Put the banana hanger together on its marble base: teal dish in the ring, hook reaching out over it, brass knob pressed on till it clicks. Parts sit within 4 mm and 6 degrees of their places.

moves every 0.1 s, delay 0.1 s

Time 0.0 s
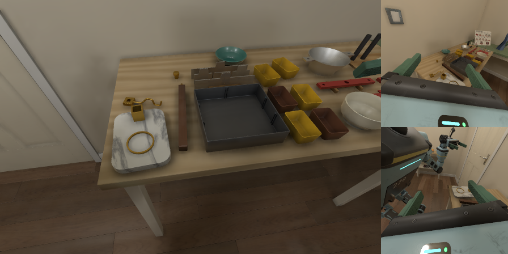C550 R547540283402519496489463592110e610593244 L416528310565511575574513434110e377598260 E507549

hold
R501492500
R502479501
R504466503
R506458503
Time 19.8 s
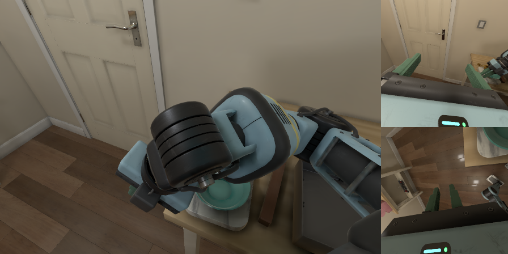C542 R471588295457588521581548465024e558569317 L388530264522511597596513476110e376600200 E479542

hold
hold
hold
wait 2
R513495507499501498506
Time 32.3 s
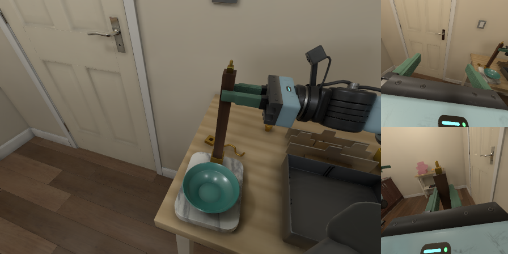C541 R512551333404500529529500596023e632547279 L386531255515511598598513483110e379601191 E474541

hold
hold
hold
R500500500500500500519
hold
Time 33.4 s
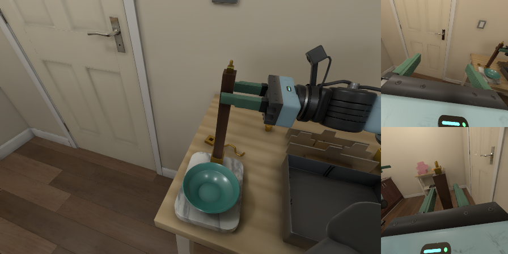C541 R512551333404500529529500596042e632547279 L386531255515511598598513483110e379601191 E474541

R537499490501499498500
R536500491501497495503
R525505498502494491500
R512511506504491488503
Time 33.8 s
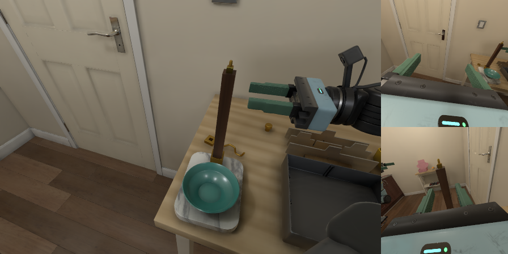C541 R526551329404503528527499596051e637543264 L386531255515511598598513483110e379601191 E474541

R504515512504490486500
R501516515504490486503
R499517517504490487500
R497518518504489487503
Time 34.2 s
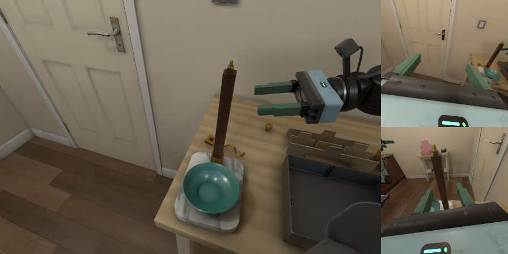C541 R530557333403522514512489599057e636540269 L386531255515511598598513483110e379601191 E474541

R496519519504489487500
R495519520504489487503
R495519520504489487500
R494520521504489488503
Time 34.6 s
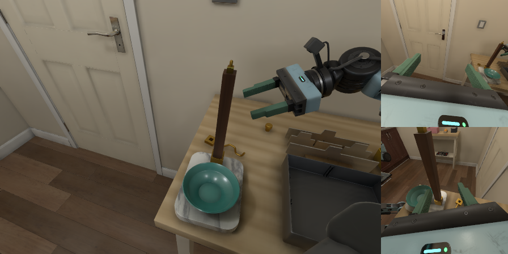C541 R529565340407538501495484599063e629547283 L386531255515511598598513483110e379601191 E474541

R494520520503488489500
R493520520503487488503e471509532
R493520520503487488500e468508531
R493520520503487489500e466508529
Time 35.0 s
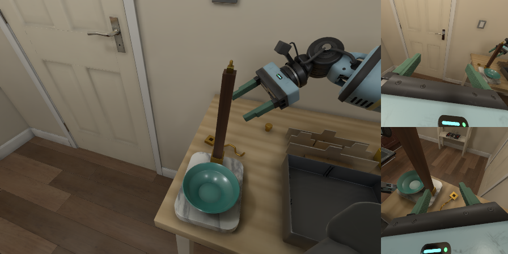C541 R527575350419556485471482594069e618553298 L386531255515511598598513483110e379601191 E474541

R493522519503487489500e465505527
R493521519503487490500
R493521518502486490500
R493522517502486489503
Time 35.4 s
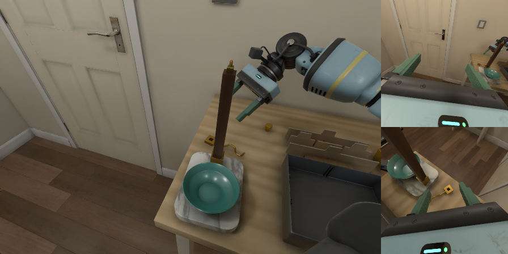C541 R524583358431568474452485586069e602556310 L386531255515511598598513483110e379601191 E474541

R492522515501486490500
R492523513501486491500
R493523509501487491500
R494520504501488492500
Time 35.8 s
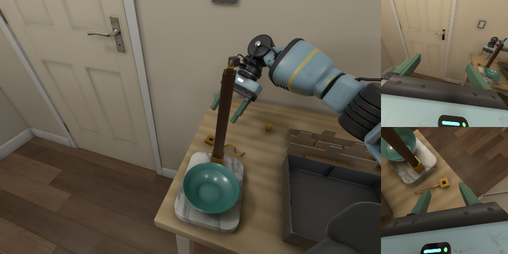C541 R521592366449577461432492573069e583556320 L386531255515511598598513483110e379601191 E474541

R495516500501490494500
R496513498500493496500
R498506498500497498500
R500502499
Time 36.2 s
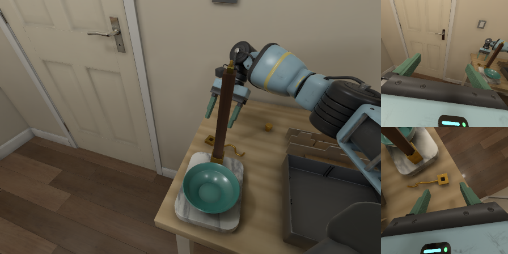C541 R519601367465581453420500560072e571556323 L386531255515511598598513483110e379601191 E474541

hold
hold
hold
R498509495500500500492
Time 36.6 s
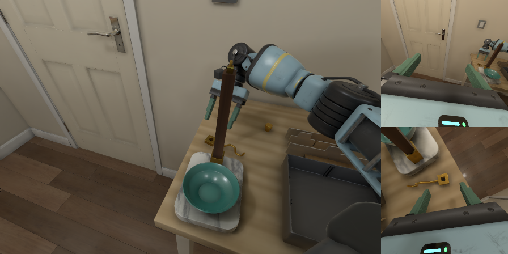C541 R519602367466582453420501559072e571556323 L386531255515511598598513483110e379601191 E474541

R496517490500500500484
R495521488
R493520489
R494516490
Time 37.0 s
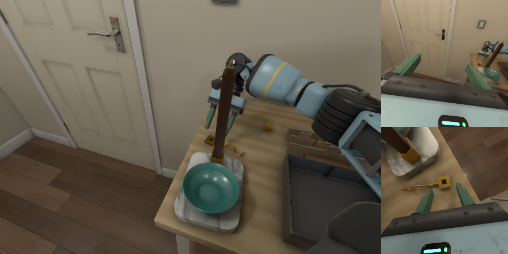C541 R517608363466582453420501559056e574560322 L386531255515511598598513483110e379601191 E474541

R496511493
R498506497
hold
hold
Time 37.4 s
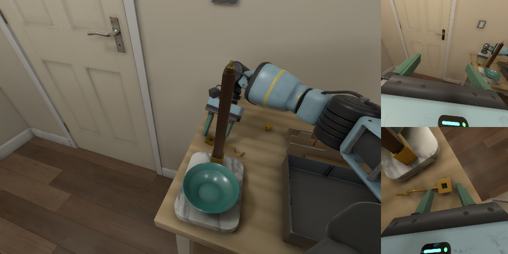C541 R515613360466582454420501560056e575563321 L386531255515511598598513483110e379601191 E474541

R499501500500500500460
R499501500500500500460
R500501500500500500460
R500501499501500500468
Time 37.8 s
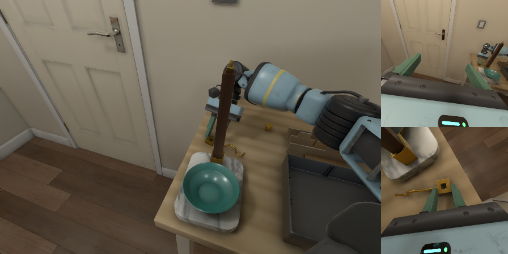C541 R515613360466582453420501559032e575563321 L386531255515511598598513483110e379601191 E474541

hold
R500501500
hold
hold
R502485501500503500500
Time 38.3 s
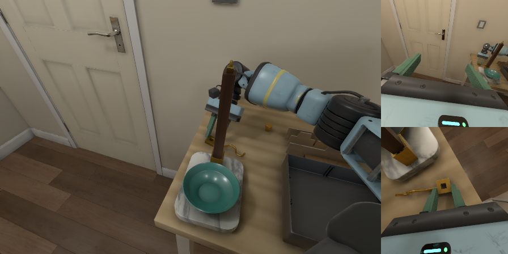C541 R515613360466582454420501559031e575563321 L386531255515511598598513483110e379601191 E474541

R505468501500506501500
R510456500500509501500
R515452499500511500500e527479495
R520450498500512500500e530478493
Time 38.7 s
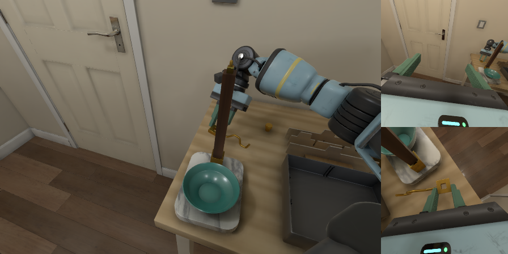C541 R518599360461582458426500568031e581558320 L386531255515511598598513483110e379601191 E474541

R522452497499513501500e530482490
R523453495499514501500e530484488
R523453493499515500500e529485486
R521452490499516500500e528485485
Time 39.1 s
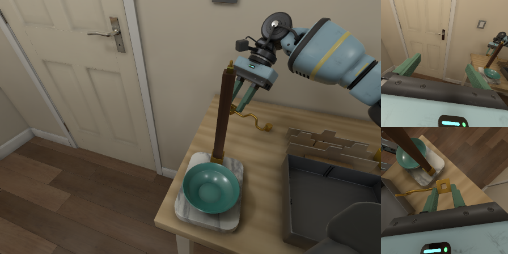C541 R528578358453582467442500582031e595550315 L386531255515511598598513483110e379601191 E474541

R518452488500517501500e527486484
R515454485500517501500e525486484
R512455483499517501500
R507458480499518500500
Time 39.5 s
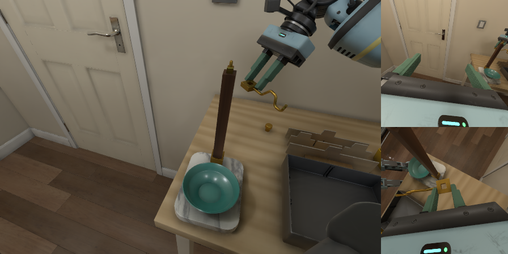C541 R535559353447582479463499593031e607543308 L386531255515511598598513483110e379601191 E474541

R502460478499518500500
R497463476499518501500
R493464475499518501500
R490469474500517500500
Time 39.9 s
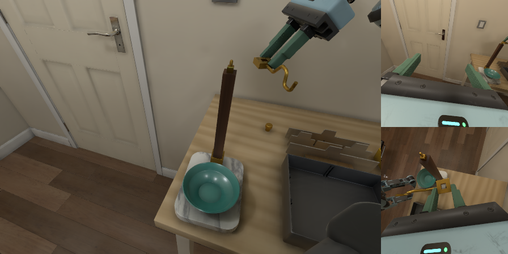C541 R536539342443582496494500600031e614539302 L386531255515511598598513483110e379601191 E474541

R486474473500517500500
R484481475499517501500
R484489479499515501500
R489498487499511500500
